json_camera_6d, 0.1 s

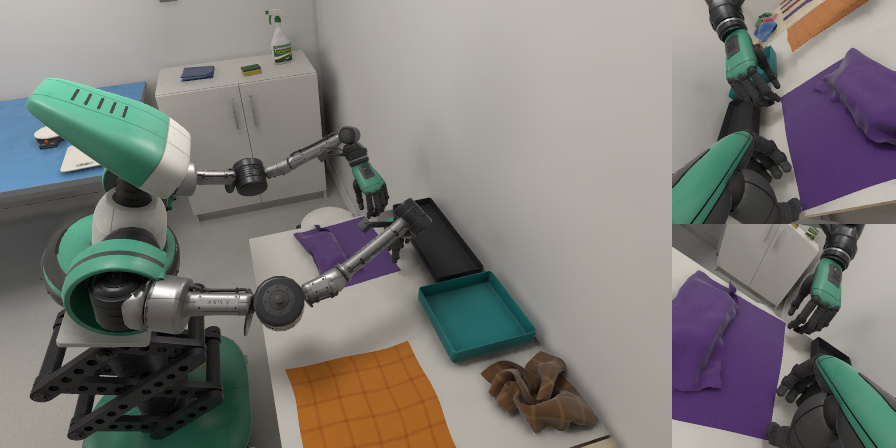R 147 73 1107, 5 78 62, -9 -62 78, 32, tips 15 24 125, 21 70 125, 4 70 125, -13 71 122, -28 73 109. L 88 -41 1260, 5 78 62, -51 -52 69, 31, tips 15 -24 124, 21 -70 125, 4 -70 125, -12 -71 121, -28 -73 109. Base. Camera 802, -5 -78 -63
{"right": {"position": [0.147, 0.073, 1.107], "rotation": [-0.994, 0.097, -0.043, -0.094, -0.618, 0.780], "gripper": 0.032, "thumb": [0.015, 0.024, 0.125], "index": [0.021, 0.070, 0.125], "middle": [0.004, 0.070, 0.125], "ring": [-0.013, 0.071, 0.122], "little": [-0.028, 0.073, 0.109]}, "left": {"position": [0.088, -0.041, 1.260], "rotation": [-0.860, 0.350, -0.373, -0.509, -0.519, 0.687], "gripper": 0.031, "thumb": [0.015, -0.024, 0.124], "index": [0.021, -0.070, 0.125], "middle": [0.004, -0.070, 0.125], "ring": [-0.012, -0.071, 0.121], "little": [-0.028, -0.073, 0.109]}, "base": [0.000, 0.000, 0.000]}

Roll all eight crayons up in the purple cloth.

{"right": {"position": [0.156, 0.080, 1.110], "rotation": [-0.987, 0.133, -0.087, -0.151, -0.611, 0.777], "gripper": 0.032, "thumb": [0.015, 0.024, 0.125], "index": [0.021, 0.070, 0.125], "middle": [0.005, 0.071, 0.125], "ring": [-0.013, 0.072, 0.122], "little": [-0.027, 0.073, 0.109]}, "left": {"position": [0.091, -0.032, 1.263], "rotation": [-0.872, 0.336, -0.355, -0.487, -0.528, 0.696], "gripper": 0.031, "thumb": [0.015, -0.024, 0.124], "index": [0.021, -0.070, 0.125], "middle": [0.004, -0.070, 0.125], "ring": [-0.012, -0.070, 0.121], "little": [-0.028, -0.073, 0.109]}, "base": [0.000, 0.000, 0.000]}
